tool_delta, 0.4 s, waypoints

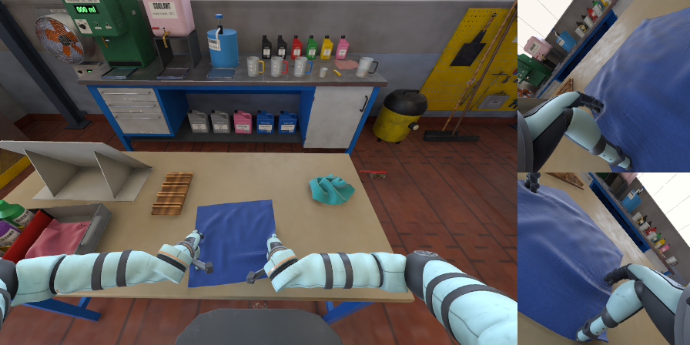R 43 642 243, 0 100 1, -3 -1 100, 81, tips 13 -10 103, 17 88 104, 4 88 105. L -195 642 257, 0 100 0, 9 0 -100, 81, tips 13 10 103, 18 -89 104, 4 -88 105. Base. Head 0 45. Camera 1504, 0 72 69, 100 0 0

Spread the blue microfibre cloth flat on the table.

R500502487501500500499t500502501i500499501m500497501 L500498491499500500500t499500500i500502501m499503501 B500500500
